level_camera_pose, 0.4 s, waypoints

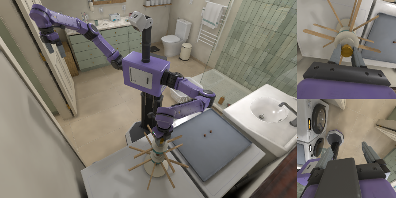R -541 441 824, 0 100 0, -89 0 46, 94. L 92 695 392, 1 100 0, 85 0 53, 35. Base. Camera 1022, 3 70 71, 100 -4 0
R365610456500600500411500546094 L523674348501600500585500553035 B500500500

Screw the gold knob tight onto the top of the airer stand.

L523676348500600500585500553025
